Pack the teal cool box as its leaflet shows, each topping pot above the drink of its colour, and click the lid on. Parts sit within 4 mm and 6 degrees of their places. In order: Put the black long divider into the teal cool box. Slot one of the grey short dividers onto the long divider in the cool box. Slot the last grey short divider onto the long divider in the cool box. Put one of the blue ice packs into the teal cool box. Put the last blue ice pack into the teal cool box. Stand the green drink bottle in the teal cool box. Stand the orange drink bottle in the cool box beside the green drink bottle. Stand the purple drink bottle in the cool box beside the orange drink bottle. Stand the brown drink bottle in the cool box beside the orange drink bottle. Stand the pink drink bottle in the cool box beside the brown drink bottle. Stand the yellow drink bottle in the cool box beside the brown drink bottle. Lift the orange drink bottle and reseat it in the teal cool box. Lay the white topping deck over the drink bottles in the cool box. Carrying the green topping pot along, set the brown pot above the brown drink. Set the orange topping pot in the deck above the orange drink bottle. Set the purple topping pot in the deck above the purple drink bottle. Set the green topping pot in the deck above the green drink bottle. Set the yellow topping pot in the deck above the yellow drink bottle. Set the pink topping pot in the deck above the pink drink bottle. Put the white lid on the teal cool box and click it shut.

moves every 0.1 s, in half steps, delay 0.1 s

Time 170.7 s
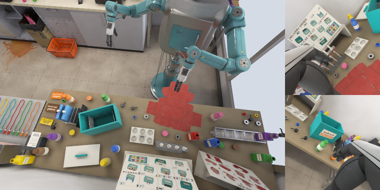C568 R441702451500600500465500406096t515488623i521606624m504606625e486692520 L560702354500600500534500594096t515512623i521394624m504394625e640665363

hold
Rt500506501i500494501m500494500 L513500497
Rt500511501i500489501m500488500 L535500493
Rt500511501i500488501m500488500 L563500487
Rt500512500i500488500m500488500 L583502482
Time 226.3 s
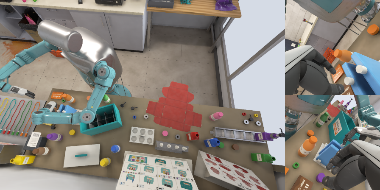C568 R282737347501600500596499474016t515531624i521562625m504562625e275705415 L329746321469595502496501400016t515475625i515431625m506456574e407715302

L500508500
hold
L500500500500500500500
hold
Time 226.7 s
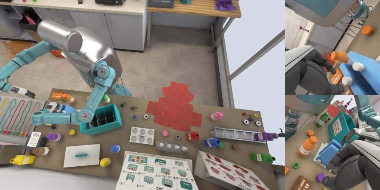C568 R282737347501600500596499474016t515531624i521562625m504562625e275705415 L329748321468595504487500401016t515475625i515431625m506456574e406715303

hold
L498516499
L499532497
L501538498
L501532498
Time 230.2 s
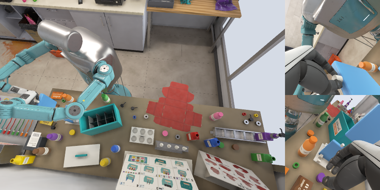C568 R281737347501600500596499474016t515531624i521562625m504562625e275705415 L335690319468595503492500400004t515466624i516441626m507455563e406676298

L600504461500480500500
L603512460500480500500
L602512462500480500500
L602512462501480498500e615518491
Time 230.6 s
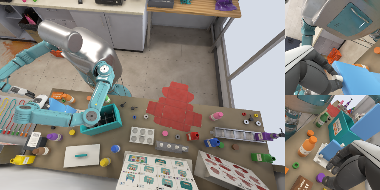C568 R282737347501600500596499474016t515531624i521562625m504562625e275705415 L356691310467594498506500400004t515466624i516441626m507455563e427679290

L604510463501480498500e614512500
L602510462500480500500e610512508
L593514466500480500500e600514515
L580518471501484498500e587512519
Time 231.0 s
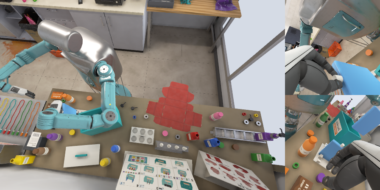C568 R282737347501600500596499474016t515531624i521562625m504562625e275705415 L377694302468594493521500402004t515466624i516441626m507455563e451683289

L557524480501488498500e567512518
L533526488e540510514
L513522496e519508507
L503510499
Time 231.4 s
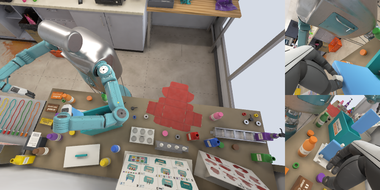C568 R282736347501600500596499474016t515531624i521562625m504562625e275705415 L388699298469595491528500404004t515466624i516441626m507455563e465686293

L500502500
L500498500500498500500
L500496500
hold
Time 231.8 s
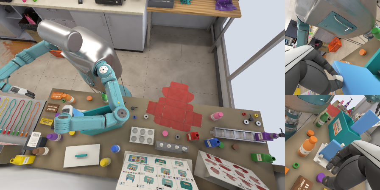C568 R282737347501600500596499474016t515531624i521562625m504562625e275705415 L388700298469595491528500404004t515466624i516441626m507455563e466686293

hold
hold
L503512499500500504500
L503528499501498507500
